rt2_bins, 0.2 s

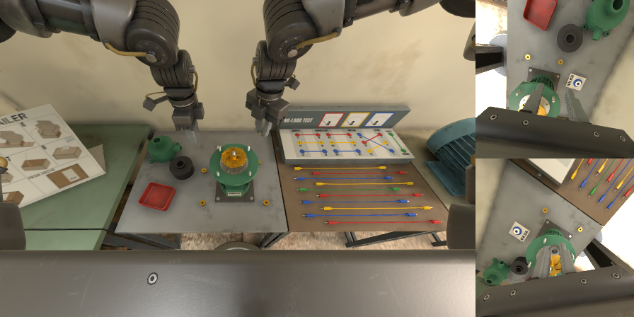R 485 -79 303, 0 0 -100, -70 -72 0, 18. L 484 140 286, 0 0 -100, 100 1 0, 42. Base. Head 0 55. Camera 123 -1 667, 57 0 -82, 0 -100 0

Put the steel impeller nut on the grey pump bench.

0 138 106 118 129 128 100 255 118 94 131 128 128 128 157 128 128 128 128 128
